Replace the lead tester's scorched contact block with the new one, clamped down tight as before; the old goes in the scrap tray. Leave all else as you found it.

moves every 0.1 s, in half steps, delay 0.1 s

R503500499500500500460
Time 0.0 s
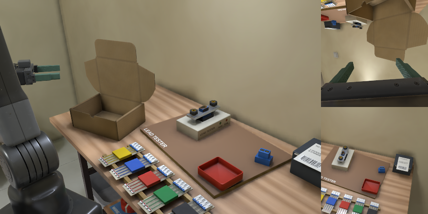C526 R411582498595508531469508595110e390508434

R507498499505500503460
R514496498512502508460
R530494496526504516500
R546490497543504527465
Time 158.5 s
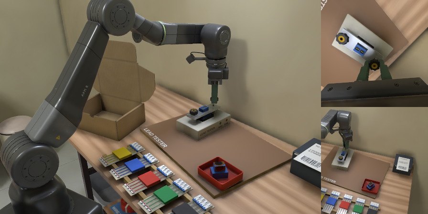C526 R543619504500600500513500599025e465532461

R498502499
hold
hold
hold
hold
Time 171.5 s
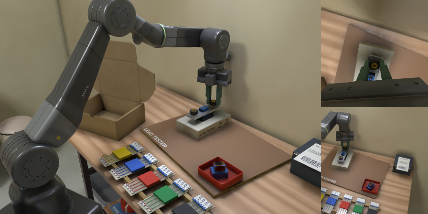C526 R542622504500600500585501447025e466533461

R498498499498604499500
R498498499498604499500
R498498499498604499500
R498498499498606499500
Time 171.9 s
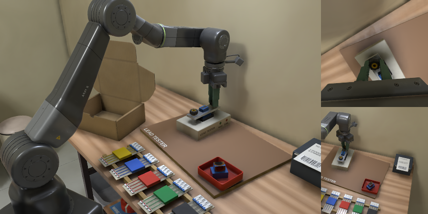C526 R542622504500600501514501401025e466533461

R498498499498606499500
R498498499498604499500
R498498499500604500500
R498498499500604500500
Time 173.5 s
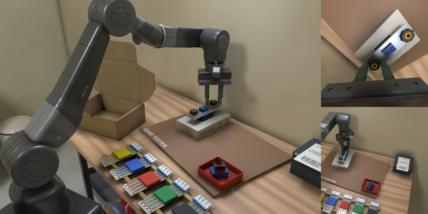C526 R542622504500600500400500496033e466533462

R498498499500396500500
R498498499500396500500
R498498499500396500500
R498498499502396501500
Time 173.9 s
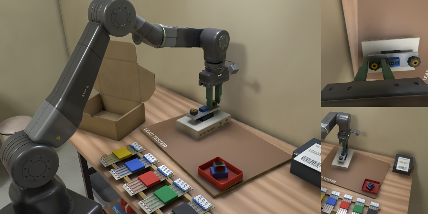C526 R542622504500600500431500428033e466533462

R497498501502396501500
R498498499500396500500
R496498498500394500500
R496498498500394500500
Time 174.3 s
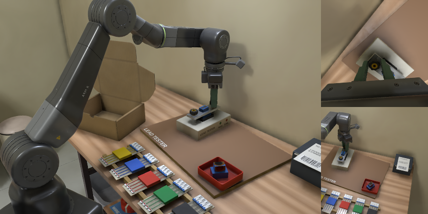C526 R542622504500600500502500400033e466533462

R498498499500396500500
R498498499500396500500
R498498499500396500500
R498498499500396500500
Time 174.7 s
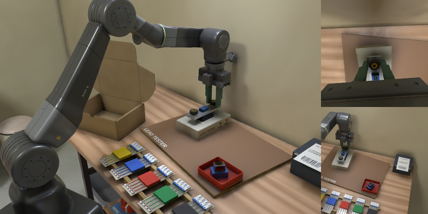C526 R542622504500600500572500431033e466533462

R497498501500396500500
R497498501502396501500
R498498499502396501500
R499498497500396500500
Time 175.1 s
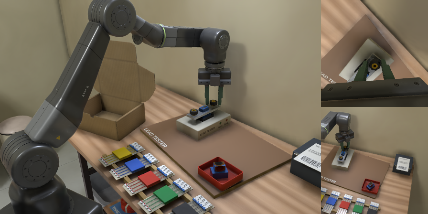C526 R542622504499600500600501502033e466533462

R498498499501394498500
R497498501501400498487
R496498498500432500500
R498498499500468500500
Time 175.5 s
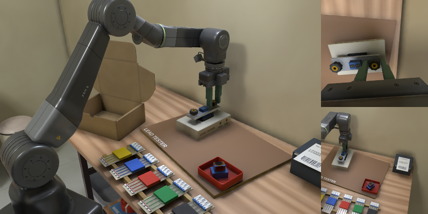C526 R542622504500600500573500569033e466533462

R498498499500488500500
hold
hold
R498498499500508500493
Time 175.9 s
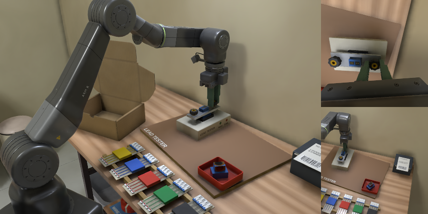C526 R542622504500600500566500575025e466533462

R498498499500544500504
R498498499500582500500
R498498499500600500500
R498498499500604500500
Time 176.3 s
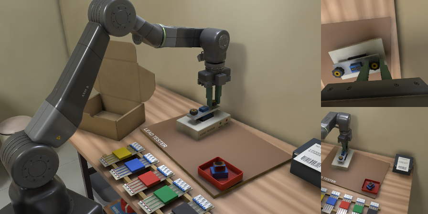C526 R542622504500600500591500542025e466533462

R498498499500606500500
R498498499500606500500
R498498499500604500500
R498498499498604499500
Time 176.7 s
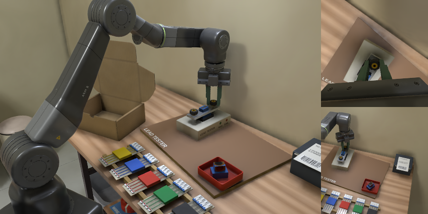C526 R542622504500600500594500465025e466533462

R498498499498604499500
R498498499498604499500
R498498499498604499500
R498498499498606499500
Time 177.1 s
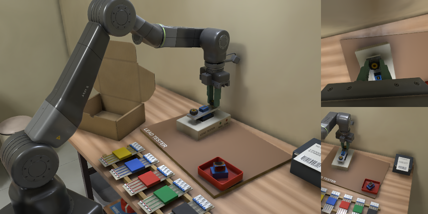C526 R542622504500600501542500409025e466533462

R498498499498606499500
R498498499498604499500
R498498499499604502500
R498498499499604502500
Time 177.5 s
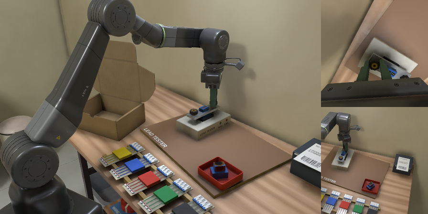C526 R542622504500600500475501403025e466532461

R498498499500604500500
R498498499500604500500
R498498499499606502500
R498498499499600502510
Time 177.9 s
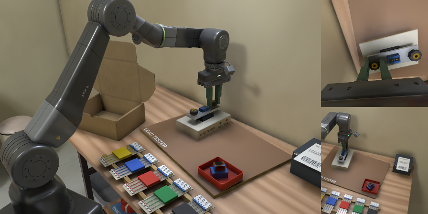C526 R542622504500600500409500458025e466532462

R498498499500568500508
R498498499500532500500
R498498499499512502500
hold
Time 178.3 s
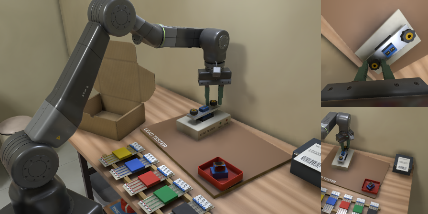C526 R542622504500600500400500498033e466533462

R496498498500500500500
R496498498
hold
hold
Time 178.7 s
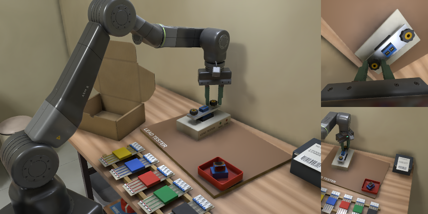C526 R542622504500600500400500500033e466533462

R498498499500456500500
R498498499500412500500
R498498499500398500500
R498498499500398500500
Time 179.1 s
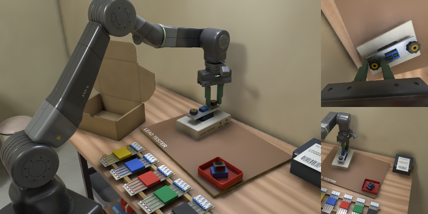C526 R542622504500600500408500460033e466533462

R497498501500396500500
R497498501500396500500
R498500499500396500500
R496500498502396501500
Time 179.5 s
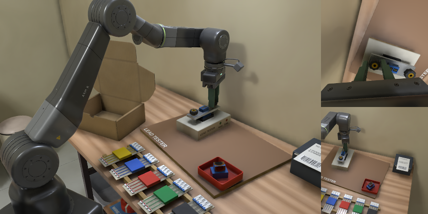C526 R542622504500600500463500407033e466533462

R496498498502396501500
R498496499500396500500
R498498499500396500500
R498498499500396500500
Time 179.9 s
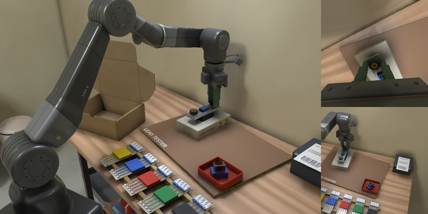C526 R542622504500600500539500408033e466533462

R498498499500396500500
R498498499500396500500
R498498499500396500500
R498498499500396500500
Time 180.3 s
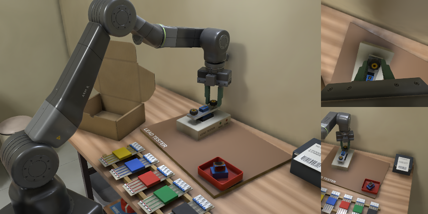C526 R542622504500600500593500462033e466533462

R498498499500396500500
R498498499502396501500
R498498499502396501500
R496498498501402498487
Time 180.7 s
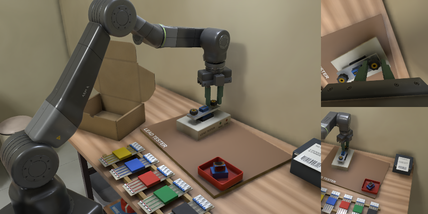C526 R543622504499600500592501538033e466533462

R496498500501432498500
R497498501500466500500
R500500500500488500500
hold
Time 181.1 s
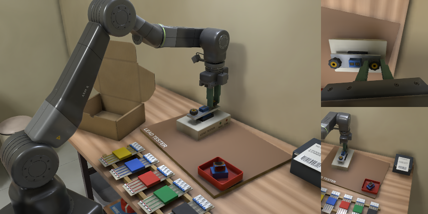C526 R542622504500600500568500573025e466533462

hold
R498498499500508500500
R498498499500544500493
R498498499500582500504
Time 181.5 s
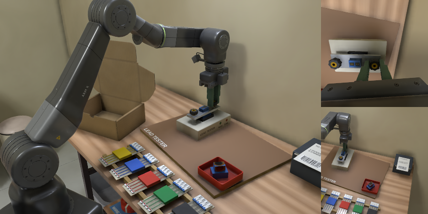C526 R542622504500600500572500569025e466533462

R498498499500600500500
R498500499500604500500
R498500499498604499500
R498500499498604499500
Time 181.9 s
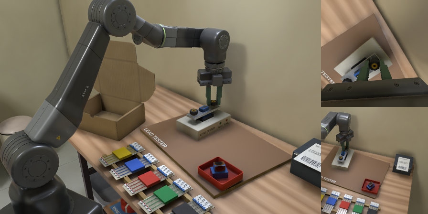C526 R542622504500600500599500512025e466533462

R498500499498604499500
R496498498498604499500
R496498498498604499500
R496500498498604499500
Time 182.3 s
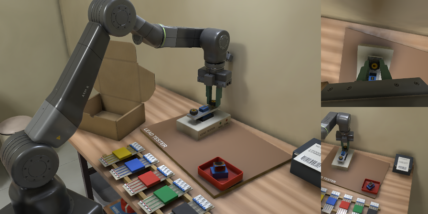C526 R542622504500600500579500439025e466533462

R496500498498604499500
R496500498498604499500
R496500498497604501500
R496498498497604501500
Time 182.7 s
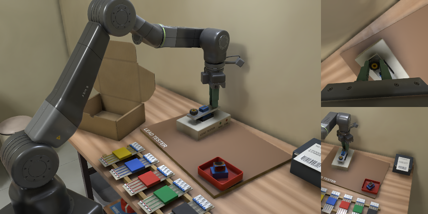C526 R543622504500600501503501400025e466532461

R496500498499604502500
R496500498499604502500
R496498500499604502500
R497498501499604502500
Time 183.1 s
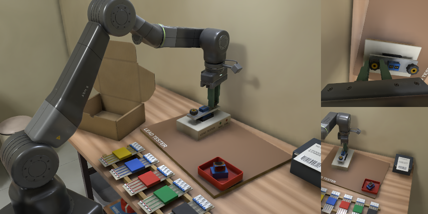C526 R543622504500600501432501427025e466532461

R497498501499604502500
R497498501499598502510
R497498501499568502508
R497498501499534502500
